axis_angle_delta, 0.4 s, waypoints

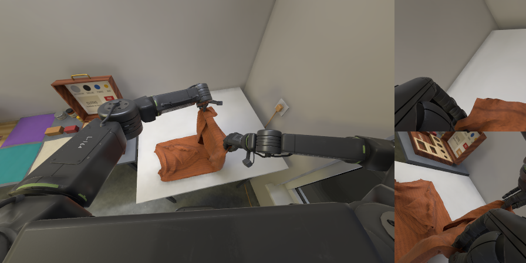R 375 -165 1043, 0 0 -100, 75 66 0, 1, tips 13 37 105, 18 50 106, 3 51 105, -11 45 102, -23 46 92. L 627 -77 1042, 0 1 -100, -99 14 0, 1, tips 12 -26 105, 17 -41 105, 2 -39 106, -11 -38 102, -24 -40 92. Base. Head -3 56. Camera 129 -16 1569, 55 -2 -83, -5 -100 -1

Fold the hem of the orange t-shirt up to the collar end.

right position: -0.4 0.8 0.3; rotation: -0.92 -0.39 0.03 0.5; gripper: 0.0; thumb: 0.1 1.5 -0.6; index: -0.1 -1.1 -0.4; middle: 0.0 -0.3 -0.1; ring: 0.0 0.0 0.0; little: 0.0 0.0 0.0
left position: -0.4 0.8 0.3; rotation: -0.89 -0.45 -0.05 0.5; gripper: 0.0; thumb: 0.2 -1.8 -0.6; index: 0.0 0.9 -0.4; middle: 0.2 0.5 -0.3; ring: 0.0 -0.1 0.0; little: 0.0 0.0 0.0
base: 0.0 0.1 0.1
